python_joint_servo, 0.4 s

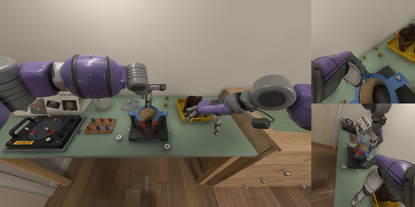R joints 112 74 -88 127 89 -51 -3, 425 -179 963, 0 0 -100, 57 82 0, 96, tips 15 -12 123, 24 106 124, 6 106 125, -10 40 66. L joints 122 29 -101 102 56 -71 81, 566 36 950, -3 -2 -100, -100 2 3, 8, tips 15 -34 124, 23 -57 126, 6 -57 125, -10 -43 55. Torso joints 415. Base. Head 0 42. Camera 176 0 1303, 74 0 -67, 0 -100 0
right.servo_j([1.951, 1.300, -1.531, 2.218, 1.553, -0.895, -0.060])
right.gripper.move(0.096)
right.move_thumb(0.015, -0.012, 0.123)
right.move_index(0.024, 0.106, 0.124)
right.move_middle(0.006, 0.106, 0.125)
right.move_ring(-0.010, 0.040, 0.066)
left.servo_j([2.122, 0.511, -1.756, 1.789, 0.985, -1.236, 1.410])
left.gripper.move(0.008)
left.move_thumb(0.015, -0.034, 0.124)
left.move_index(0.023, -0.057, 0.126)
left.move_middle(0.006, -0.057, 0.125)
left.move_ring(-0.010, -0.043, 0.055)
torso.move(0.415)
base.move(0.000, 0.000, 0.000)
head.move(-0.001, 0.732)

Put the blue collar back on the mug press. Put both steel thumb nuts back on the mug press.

right.gripper.move(0.086)
right.move_thumb(0.015, 0.002, 0.124)
right.move_index(0.024, 0.098, 0.125)
right.move_middle(0.006, 0.097, 0.125)
left.servo_j([2.123, 0.510, -1.755, 1.788, 0.988, -1.238, 1.409])
left.gripper.move(0.000)
left.move_thumb(0.015, -0.038, 0.123)
left.move_index(0.023, -0.055, 0.125)
left.move_middle(0.006, -0.055, 0.124)
left.move_ring(-0.010, -0.042, 0.056)
